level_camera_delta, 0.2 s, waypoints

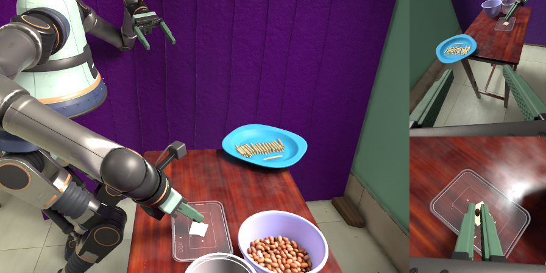R -12 476 536, 48 77 42, 65 0 -76, 8. L -144 262 1127, 48 45 -75, -86 9 -50, 80. Camera 516, 1 48 88, 100 -2 0

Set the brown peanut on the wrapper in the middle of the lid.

R504506493499500500501 L500500500
